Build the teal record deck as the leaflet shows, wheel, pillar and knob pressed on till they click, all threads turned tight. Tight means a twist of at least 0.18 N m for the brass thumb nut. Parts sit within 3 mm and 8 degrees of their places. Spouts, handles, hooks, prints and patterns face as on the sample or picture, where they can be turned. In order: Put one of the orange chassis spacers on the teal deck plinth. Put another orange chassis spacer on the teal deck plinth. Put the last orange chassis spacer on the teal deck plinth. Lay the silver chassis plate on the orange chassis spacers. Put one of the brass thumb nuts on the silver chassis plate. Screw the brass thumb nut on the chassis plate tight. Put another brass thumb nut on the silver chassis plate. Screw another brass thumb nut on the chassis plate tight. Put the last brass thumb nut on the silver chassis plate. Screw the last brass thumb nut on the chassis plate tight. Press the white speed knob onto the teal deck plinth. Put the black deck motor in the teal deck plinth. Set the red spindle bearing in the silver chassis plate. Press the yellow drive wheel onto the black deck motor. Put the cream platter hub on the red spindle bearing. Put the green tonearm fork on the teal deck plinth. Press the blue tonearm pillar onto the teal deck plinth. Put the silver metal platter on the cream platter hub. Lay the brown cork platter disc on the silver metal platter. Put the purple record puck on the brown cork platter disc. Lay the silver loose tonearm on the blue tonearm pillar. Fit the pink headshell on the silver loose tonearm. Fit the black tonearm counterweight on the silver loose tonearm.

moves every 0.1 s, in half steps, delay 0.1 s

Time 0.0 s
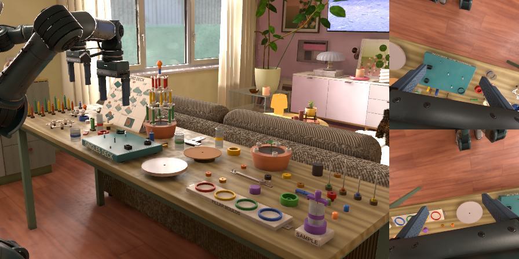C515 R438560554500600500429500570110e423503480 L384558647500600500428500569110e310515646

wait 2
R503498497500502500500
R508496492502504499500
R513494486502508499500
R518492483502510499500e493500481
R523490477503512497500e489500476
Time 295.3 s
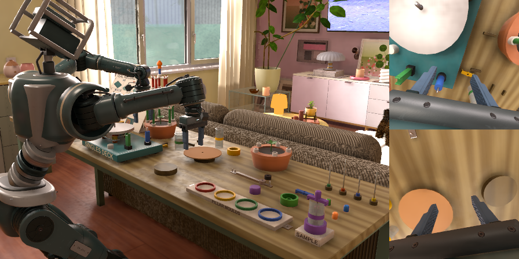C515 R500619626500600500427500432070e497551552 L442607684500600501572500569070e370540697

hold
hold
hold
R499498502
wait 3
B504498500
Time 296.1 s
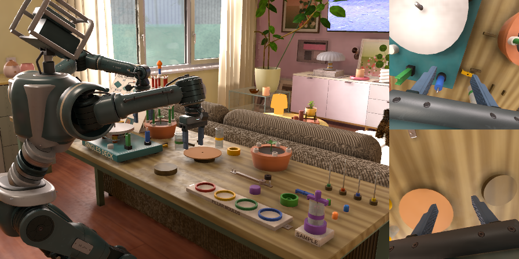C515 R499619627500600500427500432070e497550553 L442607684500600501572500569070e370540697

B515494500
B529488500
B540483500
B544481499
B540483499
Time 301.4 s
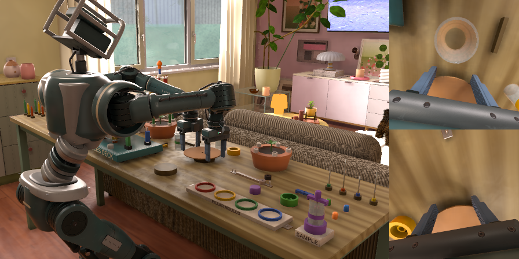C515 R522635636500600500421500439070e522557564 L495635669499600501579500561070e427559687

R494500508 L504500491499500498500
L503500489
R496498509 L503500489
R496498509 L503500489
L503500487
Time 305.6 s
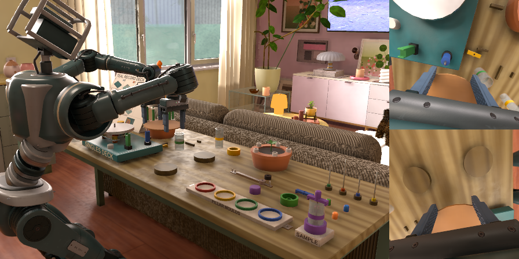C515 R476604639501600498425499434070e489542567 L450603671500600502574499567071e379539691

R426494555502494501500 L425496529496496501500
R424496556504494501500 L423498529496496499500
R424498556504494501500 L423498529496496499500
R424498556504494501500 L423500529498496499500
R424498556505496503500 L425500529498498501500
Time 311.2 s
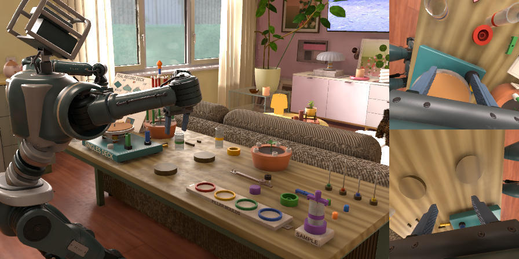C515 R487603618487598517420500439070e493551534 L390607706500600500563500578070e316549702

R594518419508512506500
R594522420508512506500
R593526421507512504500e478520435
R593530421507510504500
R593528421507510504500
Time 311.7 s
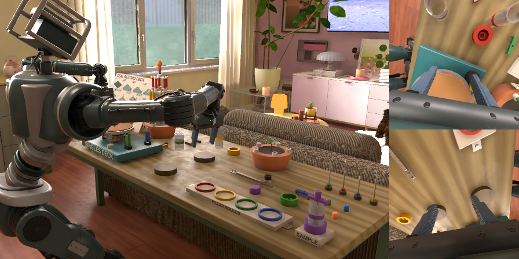C515 R513610596483595527414500448070e488558514 L390607706500600500563500578070e316549702

R593530421507512504500
R593530421507510504500
R593530421507510504500
R591530422507510502500
R586532427507508502500
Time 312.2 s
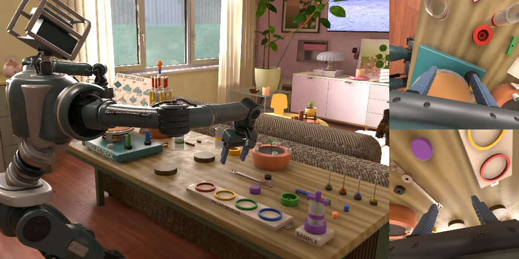C515 R539618573482592536410499457070e487563510 L390607706500600500563500578070e316549702

R578536435505506503500
R558542453504504501500
R534544472502504499500
R515528488
hold
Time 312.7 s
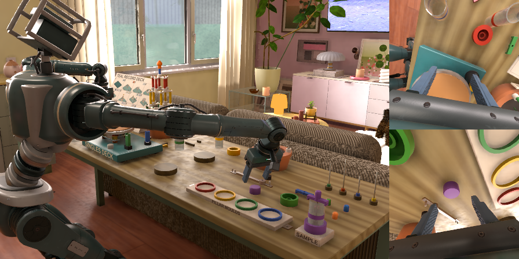C515 R552628562482590540408499461070e490567518 L390607706500600500563500578070e316549702

R501500502
hold
hold
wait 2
R502500501 L502500501
hold
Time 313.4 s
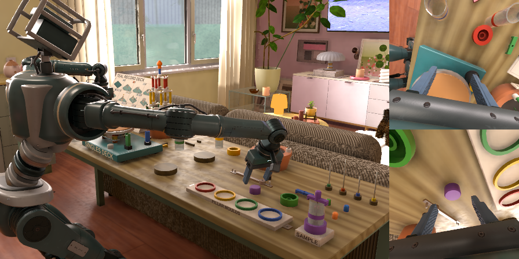C515 R552628562483590539408499461070e491567518 L391607707500600500563500578070e316549702

hold
hold
R498514501500500500488
R498530501
R500534500e505502509
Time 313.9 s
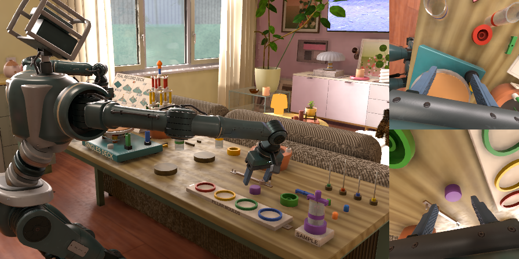C515 R552632562482590539408499461059e491568519 L391607707500600500563500578070e316549702

R502528499e503504510
R502520499
R500518500
hold
R500502500
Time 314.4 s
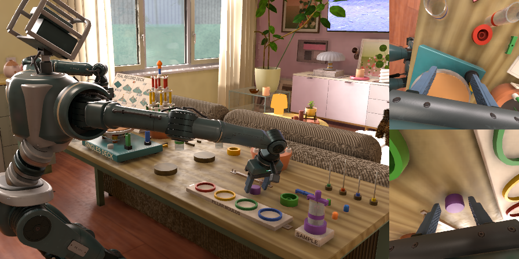C515 R552637562482590539408499461058e491569520 L391607707500600500563500578070e316549702

hold
hold
hold
R500500500500500500472
hold
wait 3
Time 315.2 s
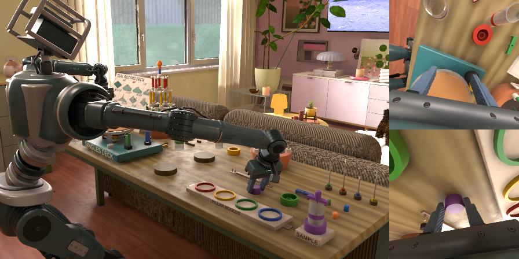C515 R552637562483590539408499461037e491569520 L391607707500600500563500578070e316549702

hold
hold
R500500500500500500490
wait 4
R489476507500498500500
R478452518500496500500
R456446537500494500500
R435452557500490500500
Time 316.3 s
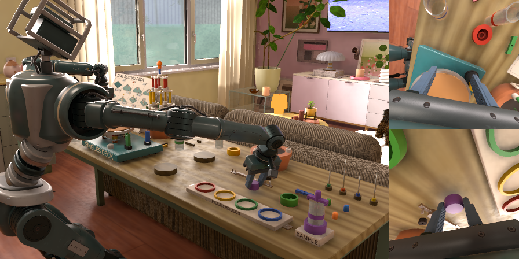C515 R549630565482590539409499459037e489566515 L391607707500600500563500578070e316549702

R421458569500488500500
R415460575502488501500
R411462578502486501500
R411464576500486500500
R411464576500484500500e506484513
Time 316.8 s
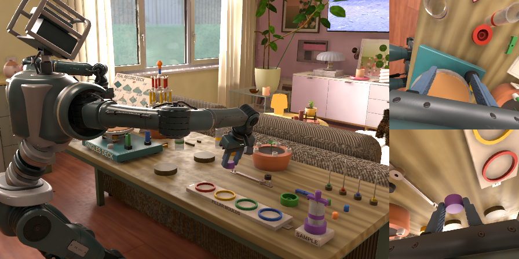C515 R526619585478590537414500449037e487563510 L391607707500600500563500578070e316549702

R411462576501484502500e510480522
R411462576501484502500e512480528
R411464578501482502500
R411464578500482500500 L500500500
R411466576500482500500
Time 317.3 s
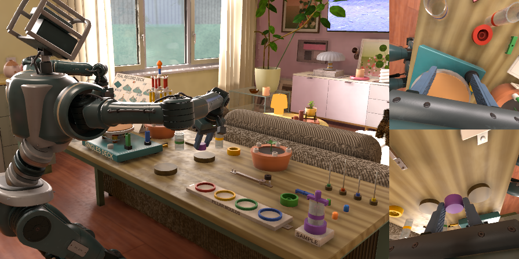C515 R502609606472590532423499436037e491558520 L391607707500600500563500578070e316549702

R411470576501482502500
R409474578501484502500
R409478578500484500500
R409482578502482499500e507472585
R409488578502482501500
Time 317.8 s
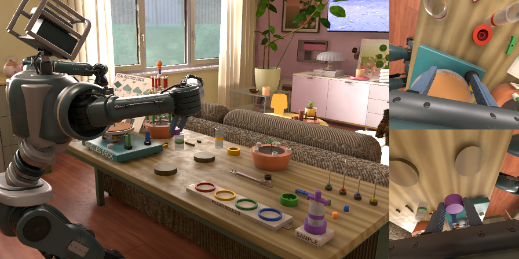C515 R476602628468591527435499424037e494551541 L391607707500600500563500578070e316549702

R409494578500482500500
R407496579500484500500
R407498579500484500500
R409498578502484501500
R409500578502484501500
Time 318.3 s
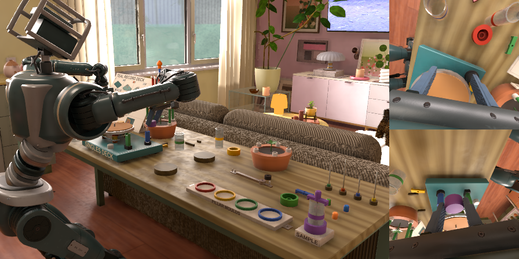C515 R451600651463591521449499414037e490548569 L391607707500600500563500578070e316549702

R407500579500486500500
R407500579500486500500
R409500578502486499500
R411500578502488499500
R415502575502490499500
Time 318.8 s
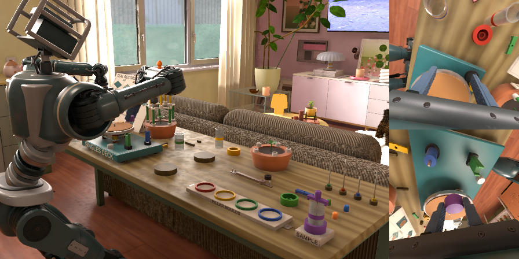C515 R425601673461591516461499408037e474548597 L391607707500600500563500578070e316549702

R423506568500490500500
R446520552501492502500
R467532532502496501500
R488522516
R497508505
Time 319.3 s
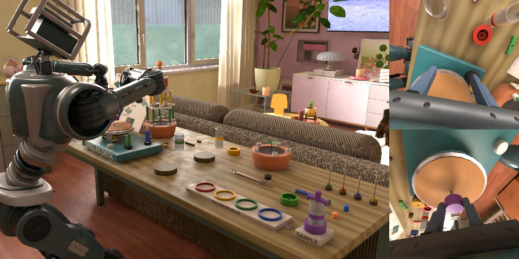C515 R409605687459590513468499405037e461553610 L391607707500600500563500578070e316549702

hold
hold
hold
R500502500
R500506500
R499510498
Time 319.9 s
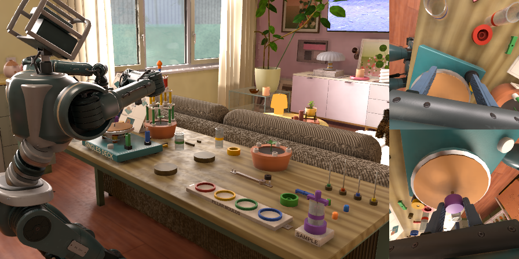C515 R409606687459590514468500405037e461554610 L391607707500600500563500578070e316549702

R500510500
R500510500
R500510500
R500510500
R500510500
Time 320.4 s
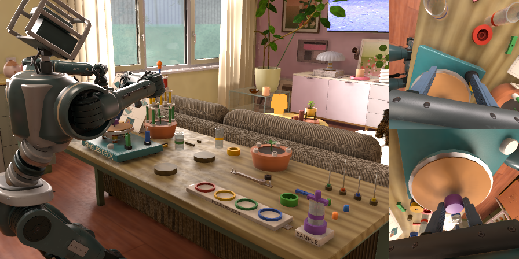C515 R409609687459590514468500405037e461555611 L391607707500600500563500578070e316549702

R499510498
R501510498
R502510499
R500508500
R500504500
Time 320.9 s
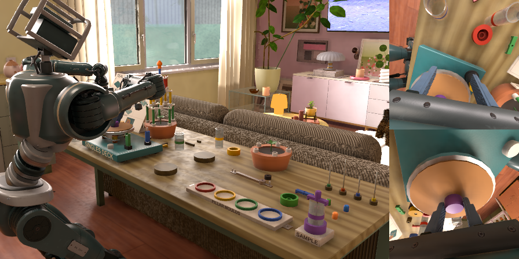C515 R409612687459590514468500405037e461556611 L391607707500600500563500578070e316549702

R500500500
hold
hold
hold
hold
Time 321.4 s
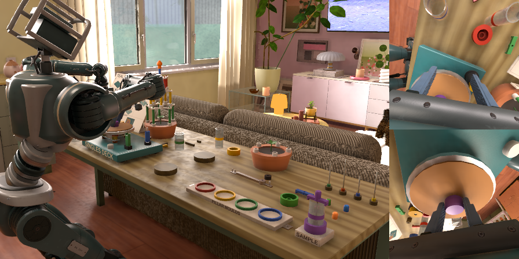C515 R409612687459590514468500405037e461556611 L391607707500600500563500578070e316549702

hold
R500500500499500498511
hold
hold
hold
R504494499500496500500
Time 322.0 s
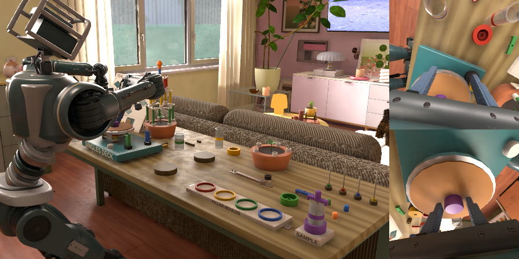C515 R409612687460591513468500405048e461556611 L391607707500600500563500578070e316549702

R511472493499486498500
R522454484499470496500
R545462469499444490500
R565478457500422485500
R570492454500412485500
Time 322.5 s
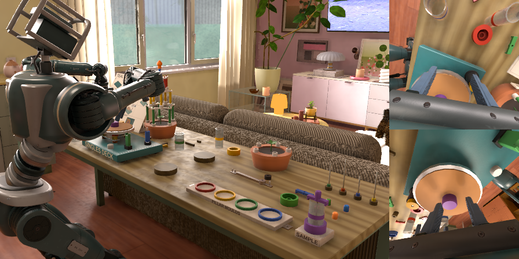C515 R418604680464593497509500400048e461553610 L391607707500600500563500578070e316549702

R568498454502410485500
R566502459507410486500
R567502463509410487500
R565502466511410489500
R561500467512410491500
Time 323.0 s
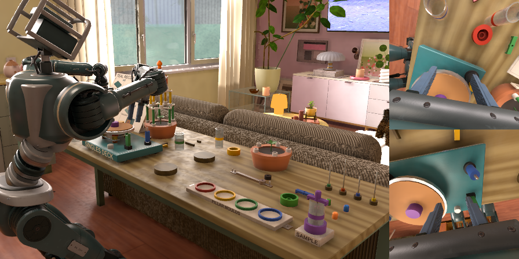C515 R437604669487598482581500442048e465551607 L391607707500600500563500578070e316549702

R561500467513410494500
R562500469515410496500
R564500470516410498500
R564502468515410502500
R569504463514410505500
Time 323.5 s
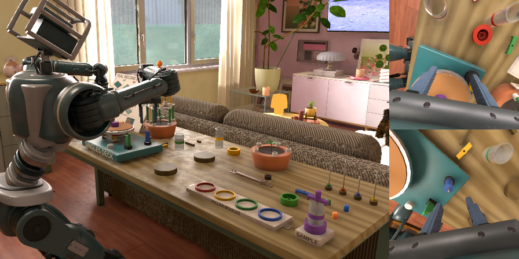C515 R454604660502600493597499524048e479551593 L391607707500600500563500578070e316549702

R577506456512416505500
R589510445508442506500
R599514436503468503500
R604518432501486502500
R604524432500496500500e527514418
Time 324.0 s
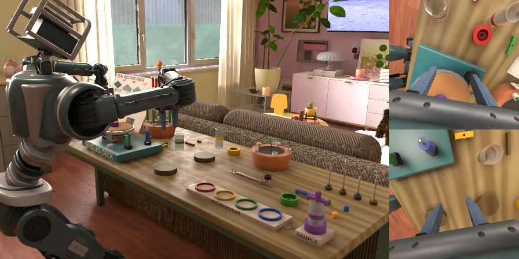C515 R480607644500600500575500566048e492556570 L391607707500600500563500578070e316549702

R603528430e520510422
R603530429
R603530429
R601530429
R601528429
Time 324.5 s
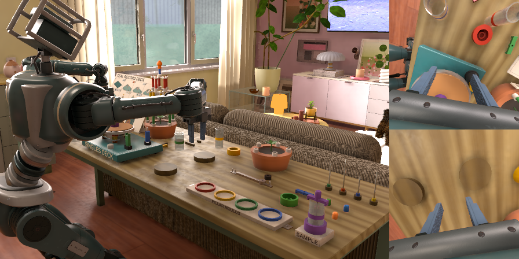C515 R508615624500600500575500566048e496560550 L391607707500600500563500578070e316549702

R600526427
R600524425
R602520425
R601516423
R597516424e499502488
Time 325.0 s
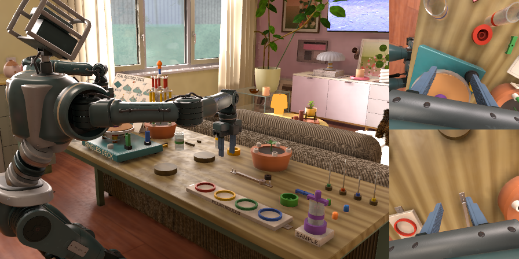C515 R537622603500600500576500566048e496564540 L391607707500600500563500578070e316549702

R592518427
R582522436
R558534453
R534538474
R516524489
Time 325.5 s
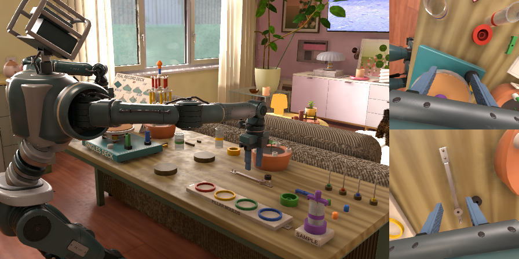C515 R555629587500600501576500566048e496567542 L391607707500600500563500578070e316549702

hold
hold
hold
R500500500500500500482
hold
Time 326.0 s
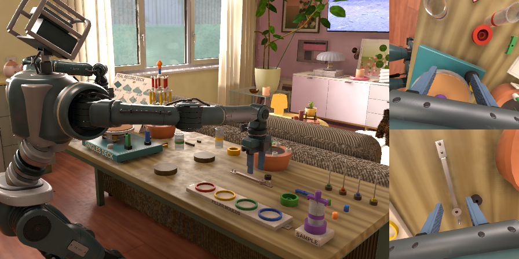C515 R556630587500600500575500566047e496568542 L391607707500600500563500578070e316549702

hold
hold
R500504500
R500518500
R500530500498500501500
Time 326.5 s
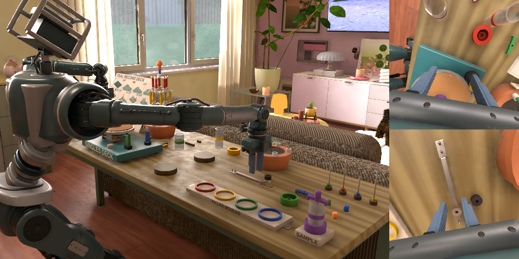C515 R556632587500600500575500566030e496569542 L391607707500600500563500578070e316549702

R500532500
R500528500
R500522500
R501516502
hold
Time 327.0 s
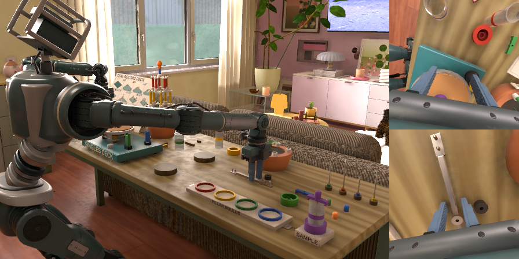C515 R556639587500600500575500566030e496572544 L391607707500600500563500578070e316549702

R500502500
hold
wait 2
R499500498500500500470
R501500496
R504500493
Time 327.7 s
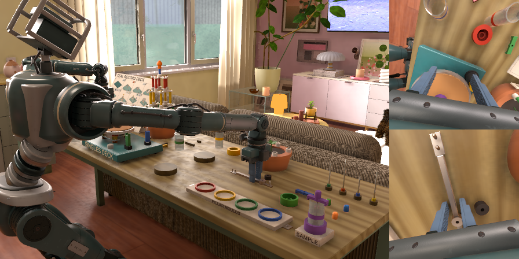C515 R556639587500600500575500566014e496572544 L391607707500600500563500578070e316549702

hold
hold
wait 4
R499500498
hold
hold
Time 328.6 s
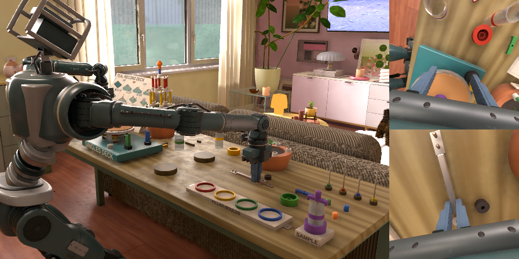C515 R556639586500600500575500566010e496572543 L391607707500600500563500578070e316549702

hold
R489478505500498500500
R477456515500492500500
R451450532500484500500
R426458549500476500500
R410466558500470500500
